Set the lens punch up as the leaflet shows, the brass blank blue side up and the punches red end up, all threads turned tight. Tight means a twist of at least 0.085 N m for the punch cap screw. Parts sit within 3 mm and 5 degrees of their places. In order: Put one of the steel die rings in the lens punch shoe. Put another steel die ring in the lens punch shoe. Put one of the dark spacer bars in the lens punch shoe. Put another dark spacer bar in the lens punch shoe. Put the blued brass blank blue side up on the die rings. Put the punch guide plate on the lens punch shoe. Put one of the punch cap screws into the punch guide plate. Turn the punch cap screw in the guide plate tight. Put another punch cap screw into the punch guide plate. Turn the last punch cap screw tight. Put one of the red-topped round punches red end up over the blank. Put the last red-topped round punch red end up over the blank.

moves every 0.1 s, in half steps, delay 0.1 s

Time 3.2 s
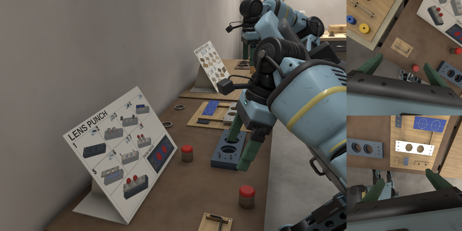C524 R578569534500600499501501600110e646543554 L530582374466594501502500600110e572570313

L498500501
hold
hold
hold
hold
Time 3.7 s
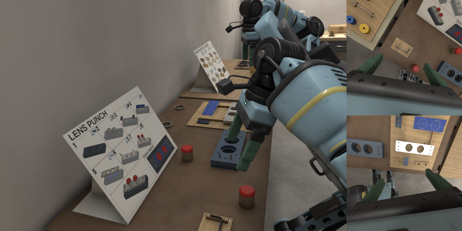C524 R578569534500600499501501600110e646543554 L529582374466594501502500600110e572570313

R501500502
R500500507498502501500
R499500517496504505500
R499500529492506507500
R499500538491508508500
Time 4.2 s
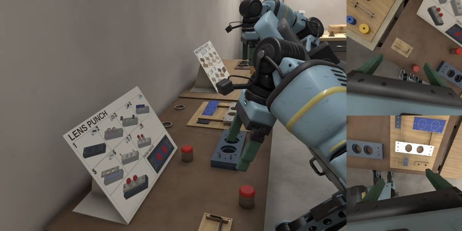C524 R577569536498600498503502600110e647545555 L529582374466594501502500600110e572570313

R498504548489510509500
R496508556488510512500
R496514563487512513500
R495520570484514512500
R491528575483514510500
